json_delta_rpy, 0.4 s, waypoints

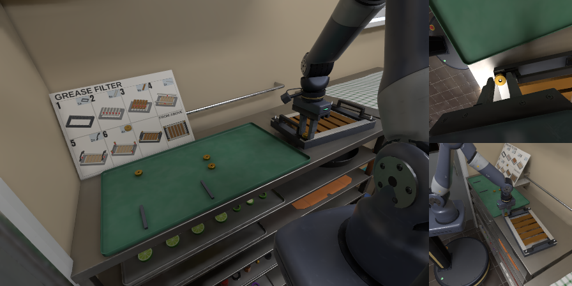R 461 -78 56, 0 0 -100, 97 22 0, 29. Base. Camera -83 298 417, 85 -9 -52, -17 -98 -10

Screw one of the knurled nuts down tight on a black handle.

{"arm": {"position": {"x": 0.0, "y": -0.2, "z": -0.4}, "rotation": {"roll": 0.2, "pitch": -0.3, "yaw": 44.6}}, "base": {"forward": 0.0, "left": 0.1, "turn_left": 0.0}}
